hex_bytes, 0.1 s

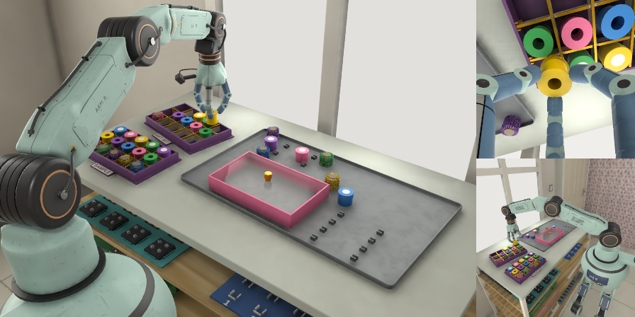R -86 651 1350, -1 100 1, 9 -1 100, 33, tips 0 -25 146, 22 12 147, -20 11 147. Base. Camera 737, -1 52 86, 100 2 0

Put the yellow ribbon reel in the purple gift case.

800800800800800800E04800800800800800800800800800971802801
